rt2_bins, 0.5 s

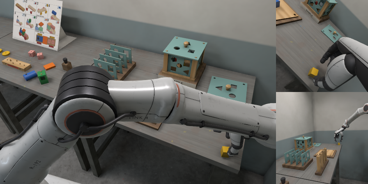R 433 -553 67, 0 1 -100, 100 8 0, 30, tips 21 31 177, 22 102 178, 8 61 105, -14 57 94, -30 56 85. Base. Camera -77 -391 711, 71 23 -67, 28 -96 -3

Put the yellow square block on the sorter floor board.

0 124 130 101 129 129 141 236 128 140 128 128 116 128 128 128 128 128 128 128 128 128 128 128 128 128
